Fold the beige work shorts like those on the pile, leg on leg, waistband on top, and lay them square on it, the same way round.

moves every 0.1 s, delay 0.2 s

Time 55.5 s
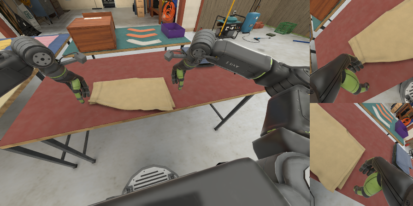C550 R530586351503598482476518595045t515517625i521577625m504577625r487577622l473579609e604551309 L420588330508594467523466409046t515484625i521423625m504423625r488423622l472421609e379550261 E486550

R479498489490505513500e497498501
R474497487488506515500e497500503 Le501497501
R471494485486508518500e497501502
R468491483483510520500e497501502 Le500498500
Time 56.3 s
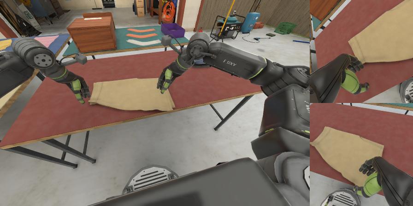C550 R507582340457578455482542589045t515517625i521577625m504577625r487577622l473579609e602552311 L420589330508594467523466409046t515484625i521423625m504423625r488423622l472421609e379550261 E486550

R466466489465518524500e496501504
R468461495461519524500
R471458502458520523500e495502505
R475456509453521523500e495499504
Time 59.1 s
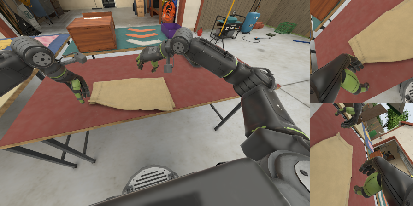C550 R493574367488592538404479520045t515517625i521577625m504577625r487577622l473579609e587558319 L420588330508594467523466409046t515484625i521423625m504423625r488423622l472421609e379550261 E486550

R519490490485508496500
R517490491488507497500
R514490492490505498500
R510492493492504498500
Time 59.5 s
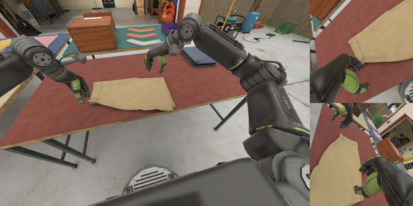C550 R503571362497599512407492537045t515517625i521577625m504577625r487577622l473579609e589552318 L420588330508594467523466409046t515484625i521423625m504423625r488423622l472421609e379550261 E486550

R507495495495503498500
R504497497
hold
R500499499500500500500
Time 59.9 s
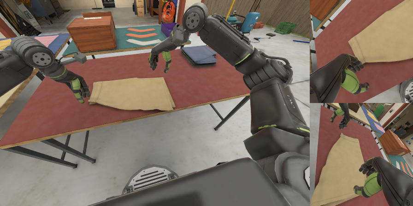C550 R507568359500600501410500543045t515517625i521577625m504577625r487577622l473579609e590550318 L420588330508594467523466409046t515484625i521423625m504423625r488423622l472421609e379550261 E486550

R500499499
hold
B501500501
B508499504
B520497510
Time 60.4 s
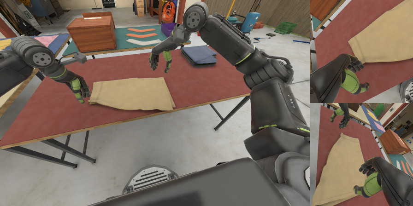C550 R508568358500600500410500543045t515517625i521577625m504577625r487577622l473579609e590550318 L420588330508594467523466409046t515484625i521423625m504423625r488423622l472421609e379550261 E486550

B533495517
B544494522
B551494525
B554494527
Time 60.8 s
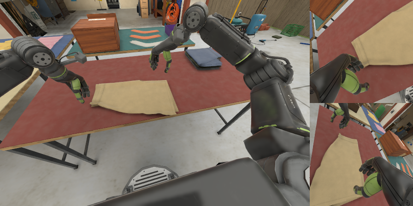C550 R508567359500600501410500543045t515517625i521577625m504577625r487577622l473579609e591550316 L420588331508594468523467409046t515484625i521423625m504423625r488423622l472421609e379550262 E486550

B553493527
B550493526
L501497497500500500500 B543495522
B534496518
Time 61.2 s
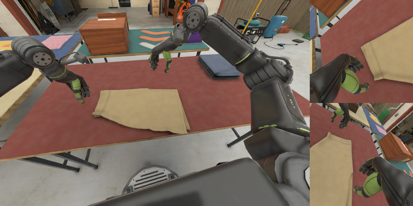C550 R508568359500600500410500543045t515517625i521577625m504577625r487577622l473579609e590550317 L420588330508594467523466409046t515484625i521423625m504423625r488423622l472421609e379550261 E486550

B522497512
B510498505
hold
hold
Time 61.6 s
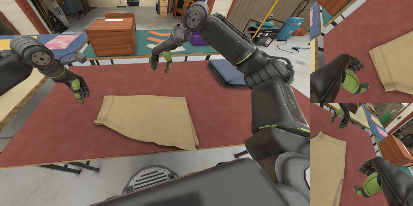C551 R508568357500600500410500543045t515517625i521577625m504577625r487577622l473579609e591550315 L421588329508594467523466409046t515484625i521423625m504423625r488423622l472421609e379550259 E486550

hold
hold
R499501502
hold
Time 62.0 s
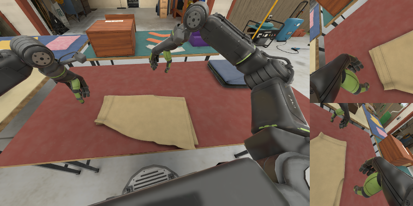C550 R508567359500600500410500543045t515517625i521577625m504577625r487577622l473579609e590550318 L420587330508594467523466409046t515484625i521423625m504423625r488423622l472421609e378550262 E486550

hold
hold
hold
R503502497500504500500
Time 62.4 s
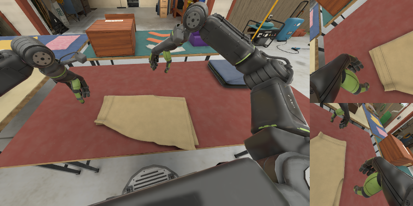C550 R508568358500600500410500543045t515517625i521577625m504577625r487577622l473579609e590550318 L420588330508594467523466409046t515484625i521423625m504423625r488423622l472421609e379550261 E486550

R507506495500507500500
R510508493501509500500
R511509492501511501500
R511510492501513501500
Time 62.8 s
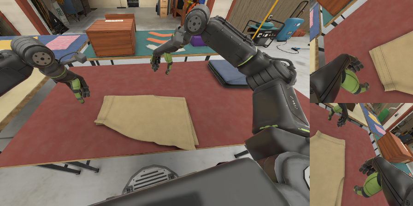C550 R510570357500600500413500549045t515517625i521577625m504577625r487577622l473579609e592550317 L420588330508594467523466409046t515484625i521423625m504423625r488423622l472421609e379550261 E486550

R511512492500514500500
R511513491500514500500
R511514491500515500500
R511515491501516501500
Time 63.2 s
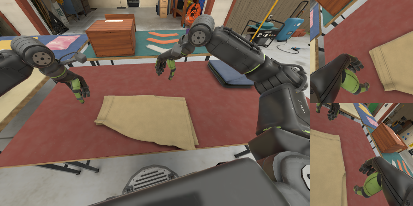C550 R514575354500600501424499565045t515517625i521577625m504577625r487577622l473579609e598552313 L420588330508594467523466409046t515484625i521423625m504423625r488423622l472421609e379550261 E486550

R511516492501516501500
R511517492501517500500
R510518493501517500500
R509518493501517500500
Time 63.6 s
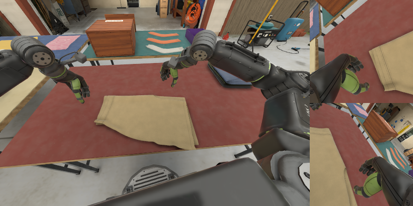C550 R519582351499600502442498581045t515517625i521577625m504577625r487577622l473579609e603554309 L420588330508594467523466409046t515484625i521423625m504423625r488423622l472421609e379550262 E486550

R509519493500517500500
R508519494500517501500
R507520495501517501500
R506519495501516500500e498504502
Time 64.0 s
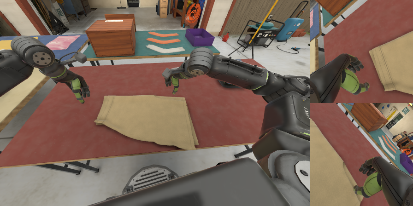C550 R523590348500600503464497593045t515517625i521577625m504577625r487577622l473579609e605557308 L420588330508594467523466409046t515484625i521423625m504423625r488423622l472421609e379550262 E486550

R506519496500515500500e495505503
R505518497500514500500
R503518496501514500500
R503516497501513500500
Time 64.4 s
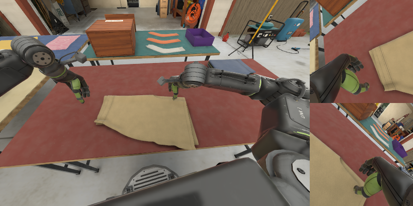C550 R525599347500600504487496599045t515517625i521577625m504577625r487577622l473579609e604560308 L420588330508594467523466409046t515484625i521423625m504423625r488423622l472421609e379550262 E486550

R503515498500512500500
R502514498500510500500
R501511498501508500500
R501506499501505500500
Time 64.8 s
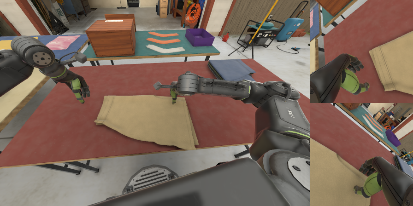C550 R527606346500600505506495600045t515517625i521577625m504577625r487577622l473579609e601564310 L420588330508594467523466409046t515484625i521423625m504423625r488423622l472421609e379550262 E486550

hold
hold
hold
R500501499
R500503499
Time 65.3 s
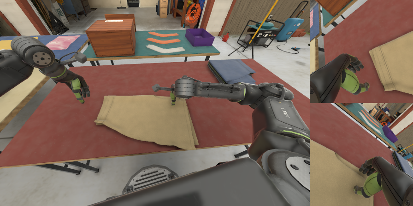C550 R527609346501600506512494599045t515517625i521577625m504577625r487577622l473579609e600566310 L420588330508594467523466409046t515484625i521423625m504423625r488423622l472421609e379550262 E486550

R500505499
R500505499
R500504500
R500503500
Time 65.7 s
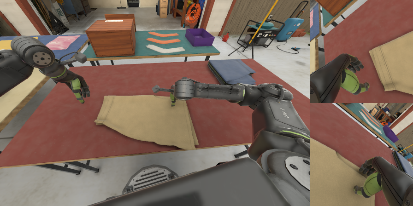C550 R527611346501600505512494599045t515517625i521577625m504577625r487577622l473579609e600567310 L420588330508594467523466409046t515484625i521423625m504423625r488423622l472421609e379550262 E486550

R500502499
hold
R501502499
Rt501500500
Rt501505500i500495500m500495500r500495500l500495500
R501502498500500500500
R501502497t501505500i500495500m500495500r500495500l500495500
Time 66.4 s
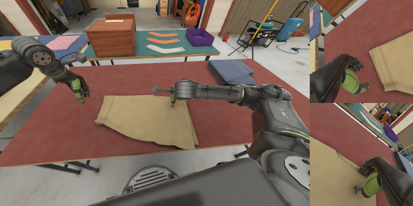C550 R527611346501600505512495599045t514517624i521577625m504576625r487577622l473579609e600568310 L420588330508594467523466409046t515484625i521423625m504423625r488423622l472421609e379550262 E486550

R501501497t501505500i500495500m500495500r500495500l500495500
R500501497t501505500i500495500m500495500r500495500l500495500
R500502496t501505500i500494500m500495500r500495500l500495500
R500502496t501505500i500494500m500495500r500495500l500495500
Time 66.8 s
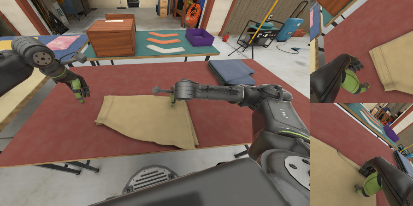C550 R527611345500600505512495599034t515520624i521569626m504569625r487570622l473572609e600568310 L420588330508594467523466409046t515484625i521423625m504423625r488423622l472421609e379550262 E486550

R501501496t501505500i500494500m500495500r500495500l500495500
R501501496t501505500i500494500m500495500r500495500l500495500
R500502496t501506500i500494500m500494500r500495500l500495500
R500501496t500506500i500494500m500494500r500495500l500495500
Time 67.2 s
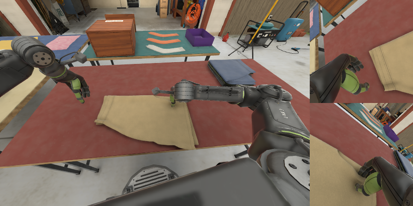C550 R527611344501600505512495599023t515525625i521562626m504563626r487564622l472565609e600568310 L420588330508594467523466409046t515484625i521423625m504423625r488423622l472421609e379550262 E486550

R500501496t500506500i500493500m500494500r500495500l500495500
R500501497t501506500i500493500m500494500r500495500l500495500
R501501496t501507499i500493499m500494499r500495500l500495500
R501501496t501507499i500492498m500494499r500494500l500495500
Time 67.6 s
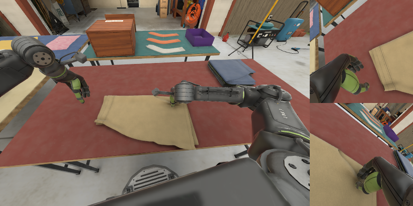C550 R526611343501600505512495599012t514529625i521556626m504557626r487558622l472560609e599568310 L420588330508594467523466409046t515484625i521423625m504423625r488423622l472421609e379550262 E486550

R500501496t500507499m500494499r500494500l500495500
R500501496t500506500m500495500r500494500l500494500
Rt501510498i499494498m500497499r500495500
Rt503527489i498484493m501492495
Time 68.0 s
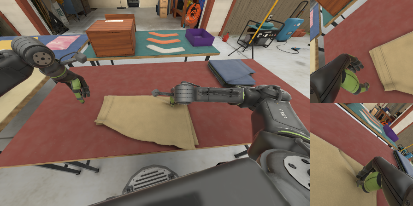C550 R526611342501600506512494599002t515534625i521550626m504551626r487551622l472553609e599568310 L420588330508594467523466409046t515484625i521423625m504423625r488423622l472421609e379550262 E486550

Rt506541478i497476487m501487492
Rt507544474i497473485m501486492
hold
hold
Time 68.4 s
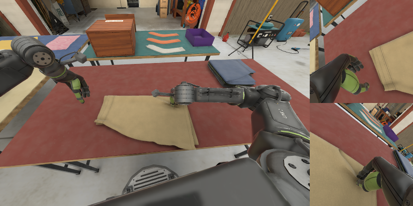C550 R526611341501600506512494599000t515536625i521551626m505551626r487547622l472549609e599569310 L420588330508594467523466409046t515484625i521423625m504423625r488423622l472421609e379550262 E486550

Rm502486492
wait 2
R501498499
R501495500
R501493501t506543475e501494501
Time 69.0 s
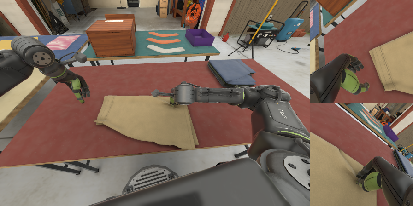C550 R526611341501600506512494599000t515537624i521551626m503550626r487547622l472549609e599569310 L420588330508594467523466409046t515484625i521423625m504423625r488423622l472421609e379550262 E486550

R501492501
R501494502
R501497504
R502499505
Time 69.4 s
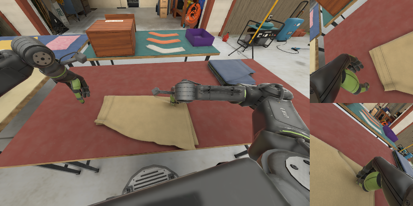C550 R526609342501600505512495599000t515537624i521551626m503550626r487547622l472549609e600567310 L420588330508594467523466409046t515484625i521423625m504423625r488423622l472421609e379550262 E486550

R502499506
R502499506
R502499506
R502499506
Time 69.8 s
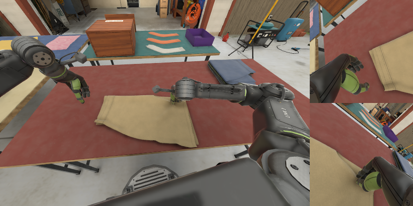C550 R527609344501600505512495599000t515537624i521551626m503550626r487547622l472549609e600566310 L420588330508594467523466409046t515484625i521423625m504423625r488423622l472421609e379550262 E486550

R502499506
R502499505
R501499504
R501499502
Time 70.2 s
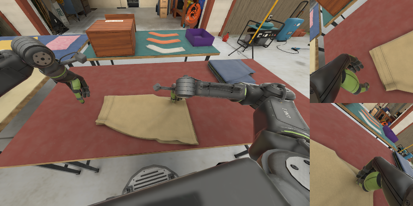C550 R528609347501600505512495599000t515537624i521551626m503550626r487547622l472549609e600566310 L420588330508594467523466409046t515484625i521423625m504423625r488423622l472421609e379550262 E486550

hold
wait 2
R500499500t505538479i497477488m502490494r500503500l499502501
R500500502t502516493i499499499m501506499r499515502l497513502
R501500502t500488500i500522501m500524501r498529501l499526501
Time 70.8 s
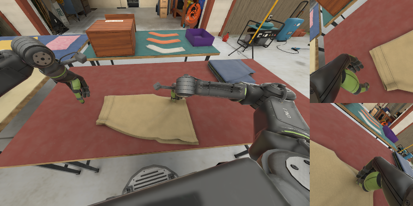C550 R528609348501600505512495599000t515537624i521551626m503550626r487547622l472549609e600566310 L420588330508594467523466409046t515484625i521423625m504423625r488423622l472421609e379550262 E486550

R501499502t500475501i500527500m501528501r500530500l501527499
R501499502t500469501i499524498m502521499r501518498
R500499502t500483500i500513498m502510499r502508498l502510498
R501499502t500496499i500505499
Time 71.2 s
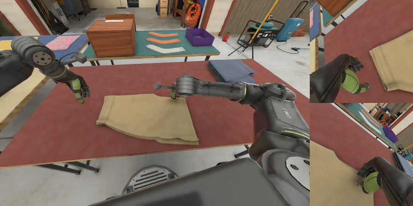C550 R528609349501600505512495599026t515529624i521568627m503571626r486573623l470573611e600566310 L420588330508594467523466409046t515484625i521423625m504423625r488423622l472421609e379550262 E486550

R501499502t500501500i500501500m500501500
R501499502
R500500501
R500500501
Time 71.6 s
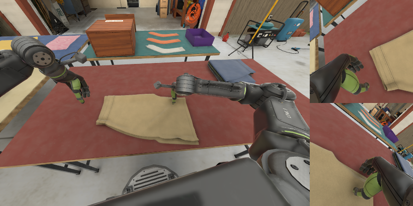C550 R528609350501600505512495599053t515512624i521581625m505580625r488581621l472582609e601566310 L420588330508594467523466409046t515484625i521423625m504423625r488423622l472421609e379550262 E486550

R500500502
R501499502
R501498502500499500500
R500491503500496500500
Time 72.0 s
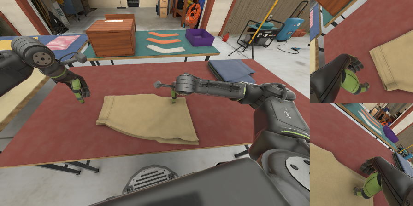C550 R528609352501600505512495599052t515513624i521580625m504580625r488581621l472583609e600566310 L420588330508594467523466409046t515484625i521423625m504423625r488423622l472421609e379550262 E486550

R499484503499493500500
R497478504499490500500
R494475504499488500500
R491474504499486500500e500486502
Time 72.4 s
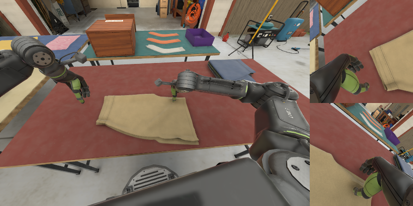C550 R528606353501600505506495600052t515513624i521580625m504580625r488581621l472583609e601565309 L420588330508594467523466409046t515484625i521423625m504423625r488423622l472421609e379550261 E486550

R487475504499485499500
R482476504499485499500
R478477503499485500500
R475480502499485500500
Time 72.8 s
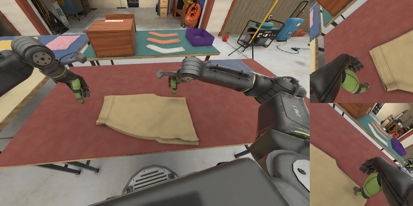C550 R524596355500600503486497599052t515513624i521580625m504580625r488581621l472583609e601559310 L420588330508594467523466409046t515484625i521423625m504423625r488423622l472421609e379550262 E486550

R474483501499486500500
R476486501499489500500
R480489500499491500500
R488493499
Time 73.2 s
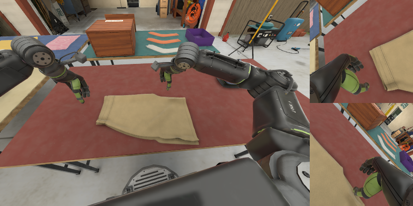C550 R514588356500600501465499594052t515513624i521580625m504580625r488581621l472583609e595556315 L420588330508594467523466409046t515484625i521423625m504423625r488423622l472421609e379550261 E486550

R496497499
hold
hold
hold
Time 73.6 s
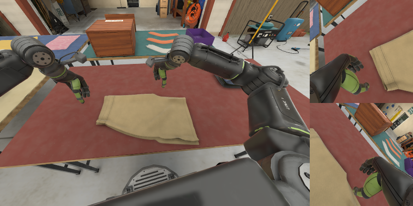C550 R508585356500600500458500591052t515513624i521580625m504580625r488581621l472583609e591555317 L420588330508594467523466409046t515484625i521423625m504423625r488423622l472421609e379550261 E486550

hold
R491499499500497500500 L501500497501503499500t500502500i500498500m500497500r500497499l500497500
R482498498500495500500 L502500495502507499500
R476498497500494500500 L502500494503509499500r500498500l500498500
